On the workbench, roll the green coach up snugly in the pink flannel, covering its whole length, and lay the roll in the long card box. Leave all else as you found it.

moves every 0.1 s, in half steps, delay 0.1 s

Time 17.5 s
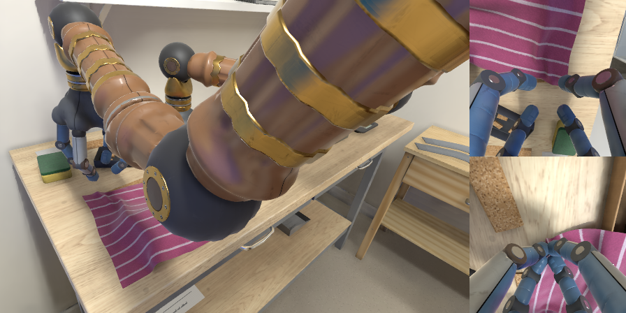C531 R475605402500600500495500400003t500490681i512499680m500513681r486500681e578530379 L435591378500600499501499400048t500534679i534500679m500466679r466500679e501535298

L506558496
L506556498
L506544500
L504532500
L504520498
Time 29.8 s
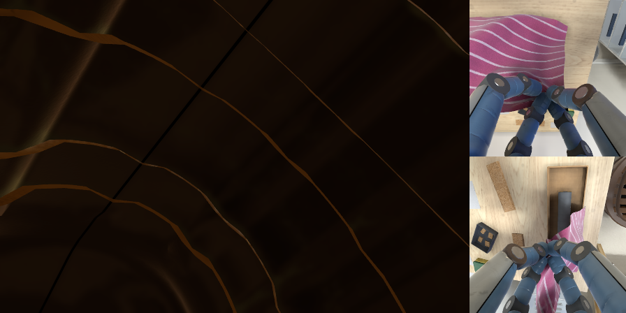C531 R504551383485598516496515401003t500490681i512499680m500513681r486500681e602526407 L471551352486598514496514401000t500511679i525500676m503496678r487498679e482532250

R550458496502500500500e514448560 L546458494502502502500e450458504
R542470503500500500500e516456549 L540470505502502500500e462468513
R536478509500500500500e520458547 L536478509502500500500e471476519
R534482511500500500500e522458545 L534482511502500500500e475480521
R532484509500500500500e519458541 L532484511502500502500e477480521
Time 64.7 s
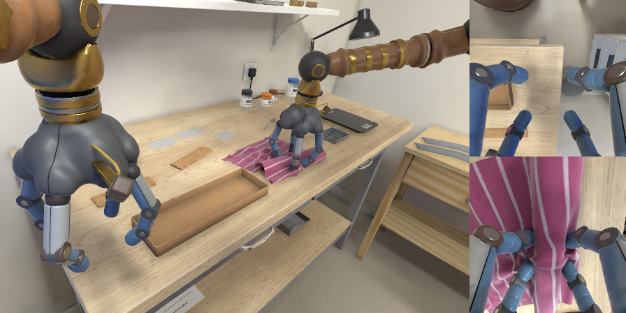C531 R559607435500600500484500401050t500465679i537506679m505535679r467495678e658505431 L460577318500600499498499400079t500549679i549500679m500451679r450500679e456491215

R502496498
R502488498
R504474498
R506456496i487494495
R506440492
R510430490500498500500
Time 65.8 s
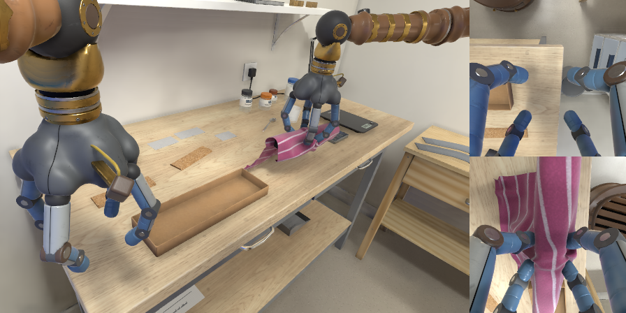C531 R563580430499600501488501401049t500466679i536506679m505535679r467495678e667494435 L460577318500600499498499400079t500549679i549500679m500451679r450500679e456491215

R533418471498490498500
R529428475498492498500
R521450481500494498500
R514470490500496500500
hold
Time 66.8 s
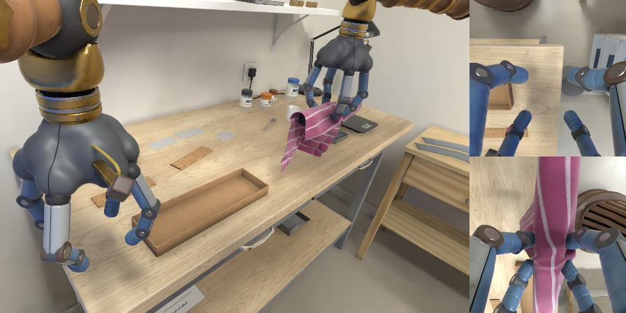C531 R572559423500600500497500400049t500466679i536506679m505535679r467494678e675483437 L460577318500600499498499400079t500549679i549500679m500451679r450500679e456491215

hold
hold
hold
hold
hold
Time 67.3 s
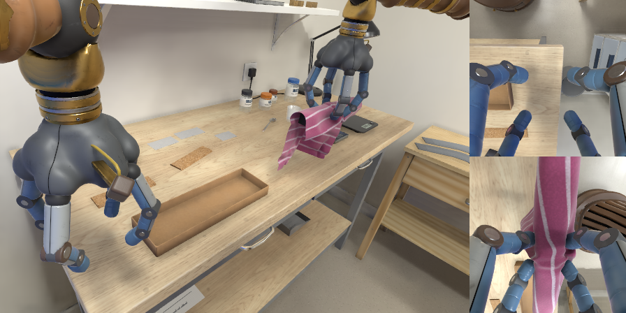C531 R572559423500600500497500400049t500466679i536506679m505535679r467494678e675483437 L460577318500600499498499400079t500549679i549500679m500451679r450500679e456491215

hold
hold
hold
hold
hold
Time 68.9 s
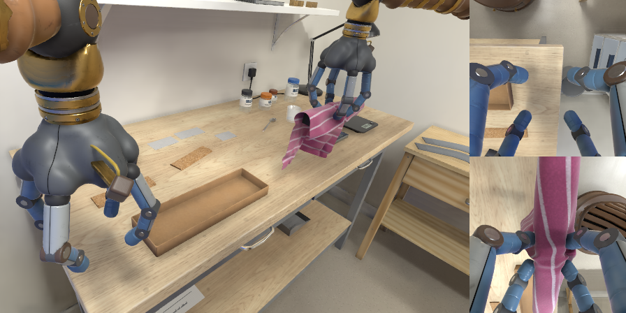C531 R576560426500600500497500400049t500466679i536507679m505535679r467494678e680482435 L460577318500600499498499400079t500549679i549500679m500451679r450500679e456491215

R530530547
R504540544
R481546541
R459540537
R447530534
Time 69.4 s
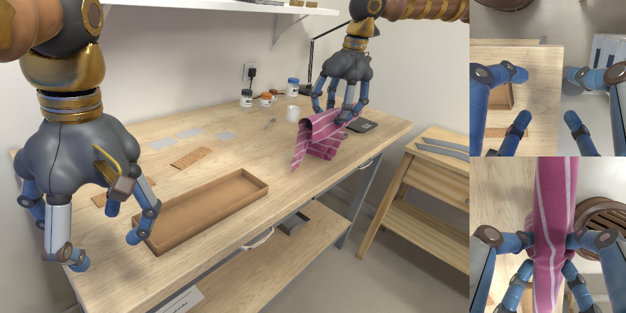C531 R581570439500600500497500400049t500466679i536507679m505535679r467494678e684483433 L461577318500600499498499400079t500549679i549500679m500451679r450500679e456491215

R441524532
R439522530
R437522530
R437524528
R439530528
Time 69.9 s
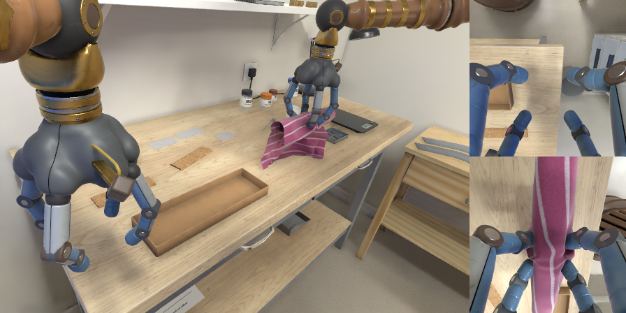C531 R564578449500600500497500400049t500466679i536507679m505535679r467494678e666487439 L460577318500600499498499400079t500549679i549500679m500451679r450500679e456491215

R441534526
R443536524
R445536524
R449538524
R453540522e436512500
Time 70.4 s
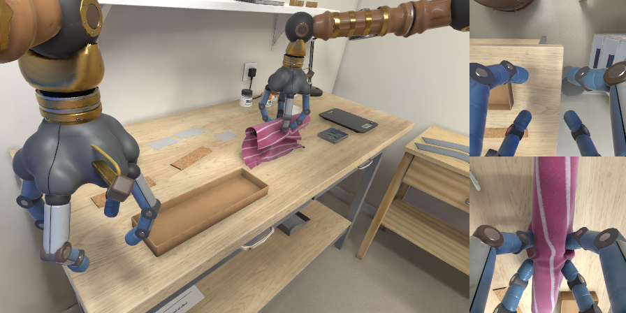C531 R547588457500600499497499400049t500466679i536507679m505535679r467494678e648492441 L460577318500600499498499400079t500549679i549500679m500451679r450500679e456491215

R455538518e436510498
R457536518
R461530515
R466524513
R476516509
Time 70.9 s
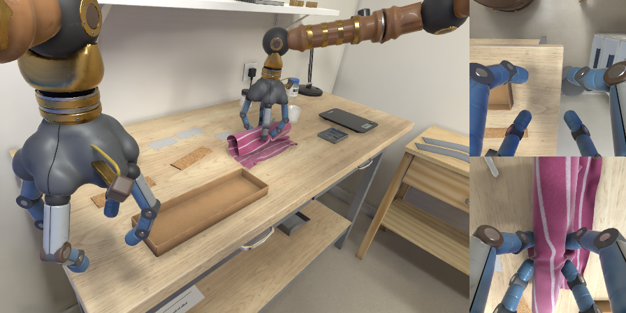C531 R535599463500600500497500400049t500466679i536507679m505535679r467494678e631495440 L460577318500600499498499400079t500549679i549500679m500451679r450500679e456491215

R486508504
R496502502
hold
hold
R504500498504500504500
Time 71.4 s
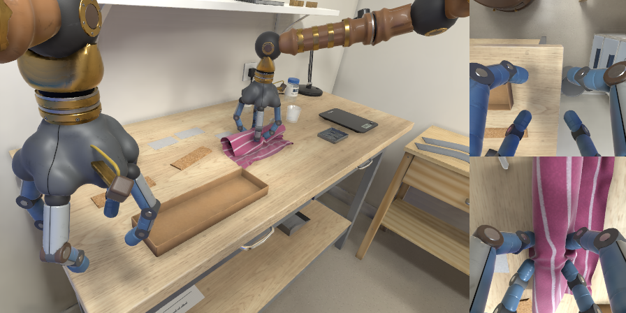C531 R530602464500600500497500400049t500466679i536507679m505535679r467494678e626497439 L460577318500600499498499400079t500549679i549500679m500451679r450500679e456491215

R504500498508500508500
R508502496517500515500
R510504494523500521500
R510506492525500523500
R510506492525500525500
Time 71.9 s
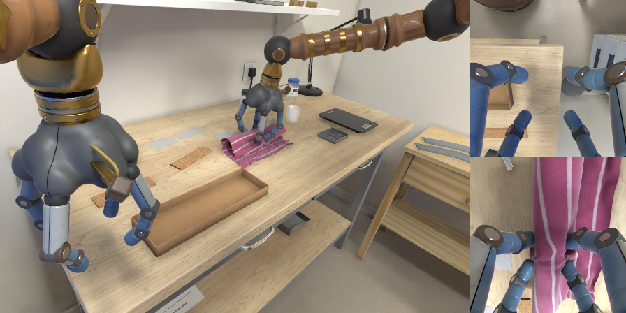C531 R531603464489599512496512401049t500466679i536507679m505535679r467494678e636500437 L460577318500600499498499400079t500549679i549500679m500451679r450500679e456491215

R510508492525500525500
R508508492525500525500
R508506492527500525500
R508508490525500525500i488496496m496487495
R510506490519500519500t500505497i492496497m496492496r506506497
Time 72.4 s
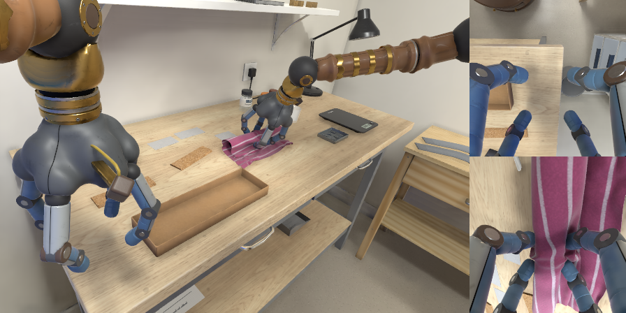C531 R532604463468588535491534407049t500466679i536507678m505535679r467494678e654510428 L460577318500600499498499400079t500549679i549500679m500451679r450500679e456491215

R510504490512500514500t500497499i501496499m496501498r497506499
R510502490t500491500i507493500m495508500r490506501
R512500490500500500500t500491501i508496501m494508501r490505501
R514500488496500494500t500493501i508494501m496508501r492504501
R515498483492500492500t500498500i504496500m499503500
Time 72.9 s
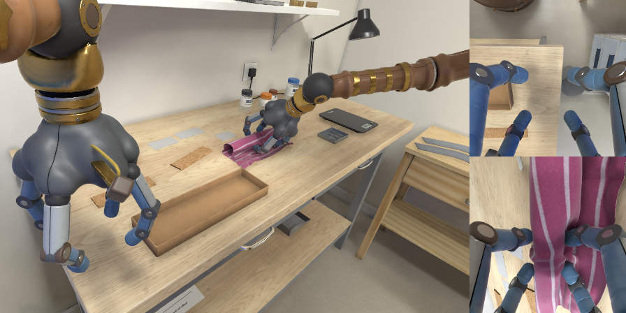C531 R534605460459580544487542410063t500458679i540502678m501541679r459499679e662516420 L460577318500600499498499400079t500549679i549500679m500451679r450500679e456491215

R519496481490500490500i503497501
R521494479488500488500t500501500i500500501
R521492479483500485500t500501500i499501500m500499500r501500499
R517490483481500483500t500502499i497501498m500497499r505501498
R510482492479500481500t500501499i498501499m500498499r504501499
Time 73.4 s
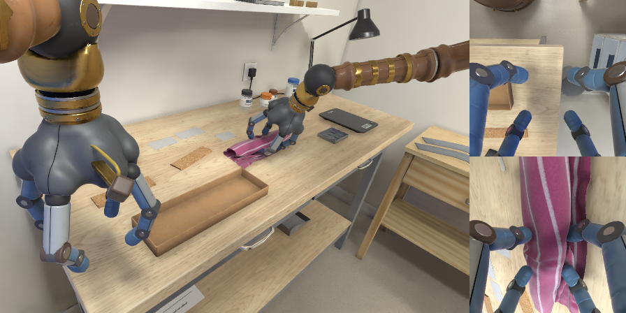C531 R539604455467588535491534406067t500457679i544499679m500543679r453499679e662511425 L460577318500600499498499400079t500549679i549500679m500451679r450500679e456491215

R502474500477500479500t500498500i502500500m500502500r501501500
R492472510475498475500t500496501i504500501m500505501r497500501
R485472517473500473500i504500501
R481472519475500475500
R483474517477500479500t500499500
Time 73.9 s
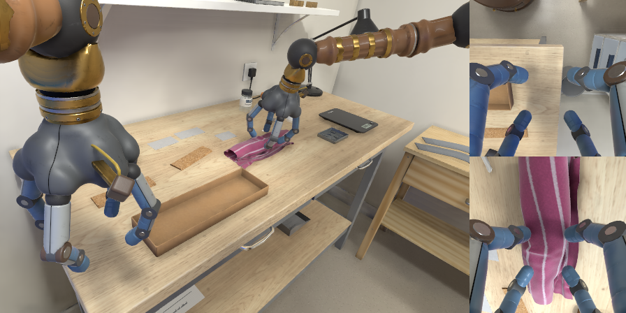C531 R540599455487598515496514401071t500454679i545500679m500545679r454500679e649500436 L460577318500600499498499400079t500549679i549500679m500451679r450500679e456491215

R488480510481500483500
R492488506488500488500
hold
hold
hold
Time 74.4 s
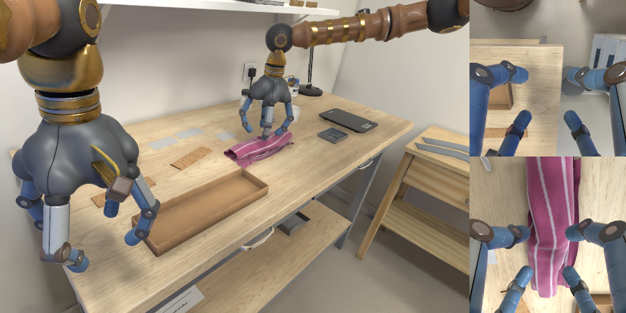C531 R537595458500600500497500400073t500453679i546500679m500546679r454500679e636494440 L460577318500600499498499400079t500549679i549500679m500451679r450500679e456491215

R506518500500504500500
R508540502500506500500
R506548502500504500500e488518490
R504544500
R502532500
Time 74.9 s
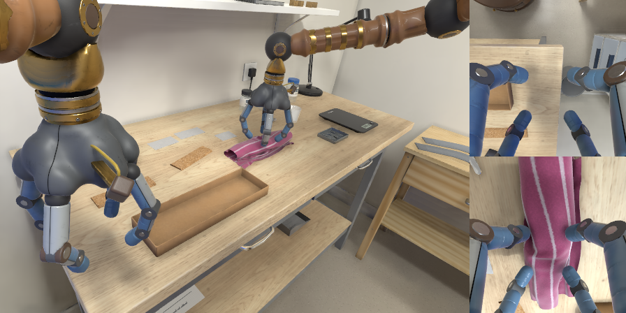C531 R537602458500600500494500400073t500453679i546500679m500546679r454500679e635497439 L460577318500600499498499400079t500549679i549500679m500451679r450500679e456491215

R504518498
R504508498
hold
hold
Rt500503500i497500500m500497500r503500500
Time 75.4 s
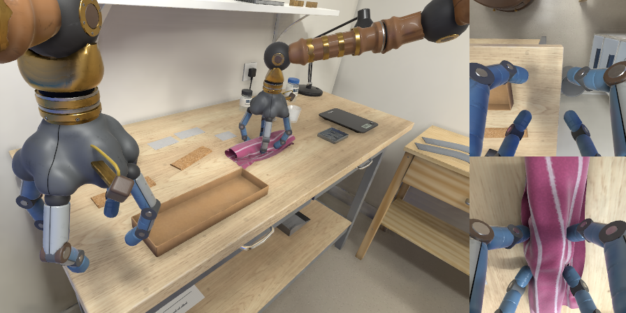C531 R538607458500600500494500400073t500453679i546500679m500546679r454500679e633500438 L460577318500600499498499400079t500549679i549500679m500451679r450500679e456491215

Rt500505500i495500500m500495500r505500500
Rt500505500i494500500r505500500
Rt500505500i494500500m500495500r505500500
Rt500505500i494500500m500495500r506500500
Rt500505500i494500500m500495500r506500500
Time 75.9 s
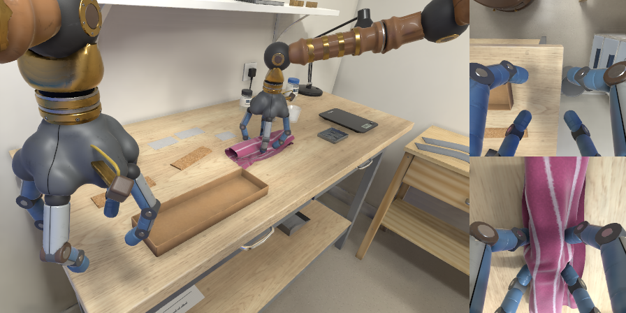C531 R538607458500600500494500400061t500460679i541501680m500541679r458500679e633500438 L460577318500600499498499400079t500549679i549500679m500451679r450500679e456491215

Rt500506500i493499499m500494500r507500499
Rt500507499i491499498m500493499r508501499
Rt500502499i496498498m499492499r508501499
Rt500504498i495498498m498496498r503502498
Rt500507498i490497497m498492497r508502497
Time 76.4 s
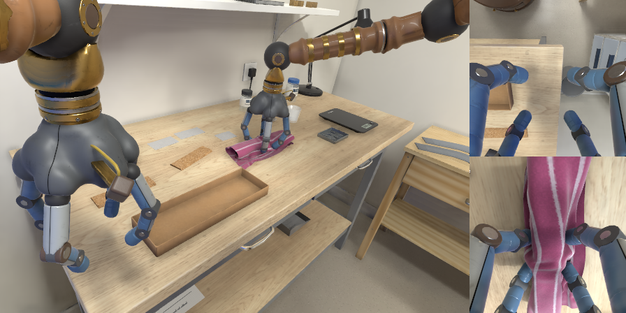C531 R538607458500600500494500400058t500462680i540502680m502539680r462498680e633500438 L460577318500600499498499400079t500549679i549500679m500451679r450500679e456491215

Rt500511496i486498495m498487495r512502495
Rt500512496i483497494m498484494r515502494
hold
Rt500510496
Rm496487495
hold
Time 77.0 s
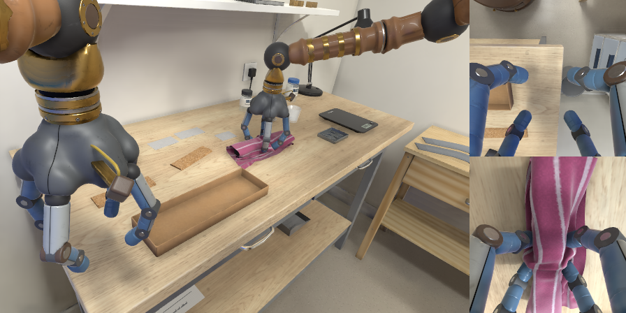C531 R538607458500600500494500400052t500465679i538506680m504536679r466495678e633500438 L460577318500600499498499400079t500549679i549500679m500451679r450500679e456491215

hold
R504498498504500504500
R504496496508500508500
R508496492515500516500
R512496490523500519500
R514496490527500523500
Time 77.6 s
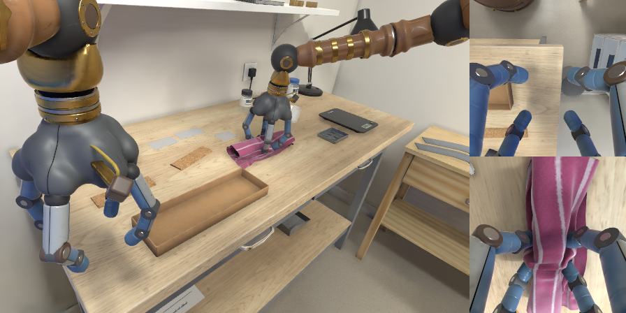C531 R538607458492599509493509401051t500465679i538506680m504536679r466494678e640501437 L460577318500600499498499400079t500549679i549500679m500451679r450500679e456491215

R512496488527500525500
R512496488527500525500
R512496488527500523500
R512498488527500523500
R512498488525500523500i486496494r511504496
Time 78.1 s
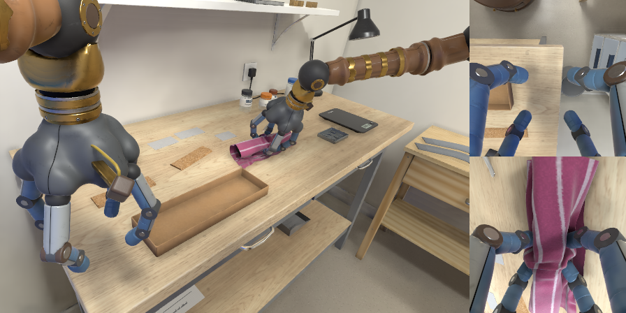C531 R540606455471589534489532406051t500465679i537506679m505536679r466494678e658508428 L460577318500600499498499400079t500549679i549500679m500451679r450500679e456491215

R512496486521500519500t500504497i491496496m496493497r505506497
R512496486514500514500t500495499i502496498m496503499r495504499
R514498486t500489500i509493500m496510500r488506501
R515496483500500500500t500489501i510496501m496511501r488506502
R517496483494502496500i509495501m497509501r490504501
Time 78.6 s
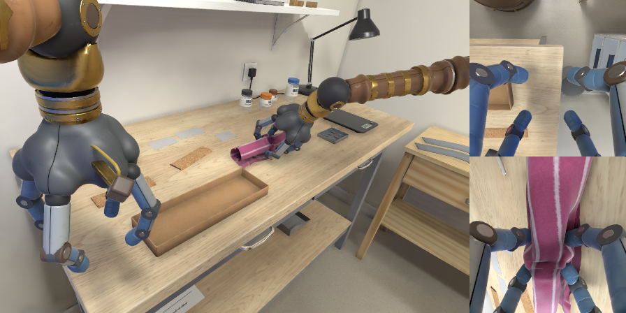C531 R543604452460580545485543411065t500457679i542502678m501541678r458498678e670515417 L460577318500600499498499400079t500549679i549500679m500451679r450500679e456491215

R517496481492500492500t500498500i504498500m499504500r496501500
R519496479490500488500i501498500m500501500r499500500
R521494477486500488500r501500500
R519490477484500487500r501500500
R517488483483500485500
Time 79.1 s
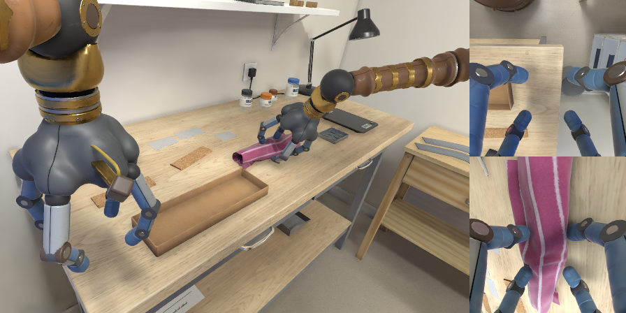C531 R548603446467587537487535407074t500453679i547500679m500547679r452500679e671512421 L460577318500600499498499400079t500549679i549500679m500451679r450500679e456491215

R510480492479500481500
R502472502477500479500
R488472512473500477500
R481478523473500475500
R477480527473500477500
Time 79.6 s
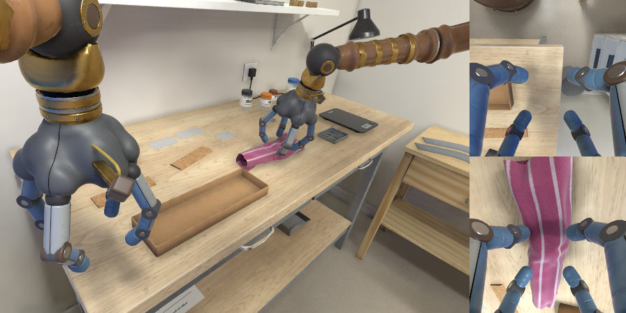C531 R549598446485597518492517402074t500453679i547500679m500547679r453500679e662502431 L460577318500600499498499400079t500549679i549500679m500451679r450500679e456491215

R477480523475500479500
R483484517481500485500
R490490508488500490500
R498494504
hold
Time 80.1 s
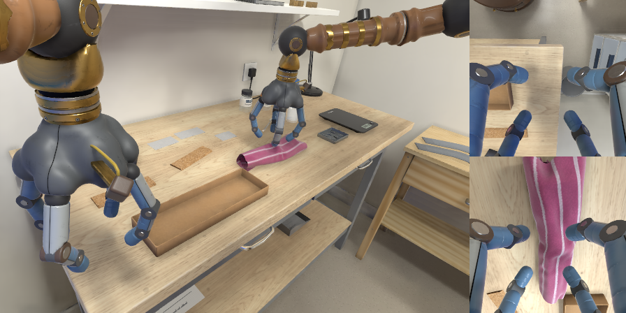C531 R544595450500600500493500400074t500453679i547500679m500547679r453500679e645496439 L460577318500600499498499400079t500549679i549500679m500451679r450500679e456491215

R502498500500500500500
hold
R502502498t500497500i503500500m500503500r497500500
R512516494
R520530487
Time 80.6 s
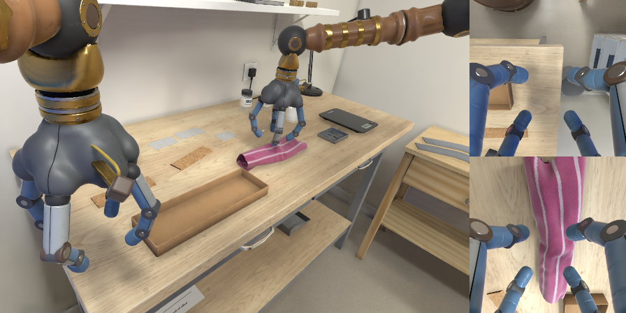C531 R544595450500600500493500400077t500451679i548500679m500548679r452500679e644496439 L460577318500600499498499400079t500549679i549500679m500451679r450500679e456491215

R514538490500502500500
R506540496
R504532500
R502518500
R500508498
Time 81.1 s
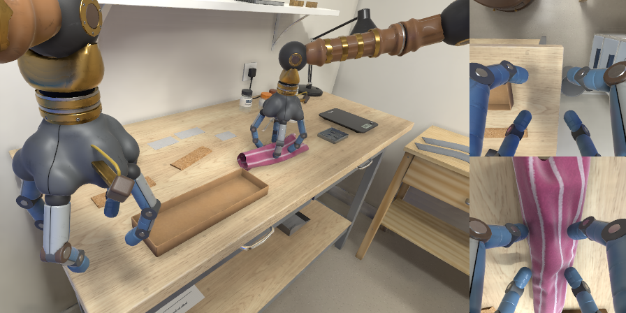C531 R547605449500600500492500400080t500450679i550500679m500550679r450500679e645500437 L460577318500600499498499400079t500549679i549500679m500451679r450500679e456491215

hold
hold
Rt500503500i497500500m500497500r503500500
Rt500505500i495500500m500495500r505500500
Rt500505500i495500500r505500500
Rt500505500i495500500m500495500r505500500
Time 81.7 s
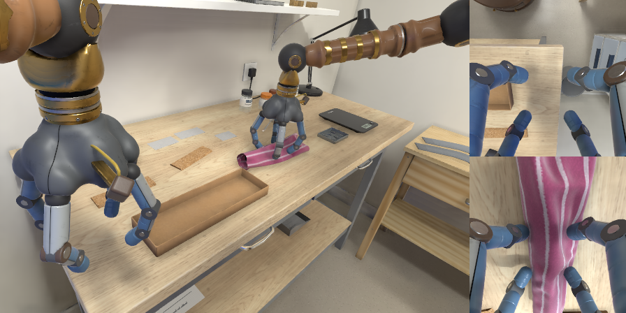C531 R547606449500600500492500400076t500453679i548500679m500548679r452500679e645501436 L460577318500600499498499400079t500549679i549500679m500451679r450500679e456491215

Rt500505500i495500500m500495500r505500500
Rt500505500i494500500m500495500r505500500
Rt500505500i494500500m500495500r505500500
Rt500506500i494500500m499494500r506500500
Rt500506500i493499500m499494500r506500500
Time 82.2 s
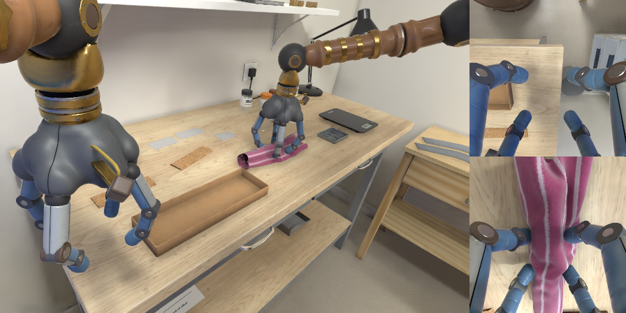C531 R547606449500600500492500400063t500459679i542501680m501542679r459500679e645501436 L460577318500600499498499400079t500549679i549500679m500451679r450500679e456491215

Rt500507499i492498499m499493499r507500499
R502500500t500503499i496498498m499492499r507501499
Rt500502499m499492499r508501499
Ri496497498m498497499
Rt500505498i493497498m498493497r506502497
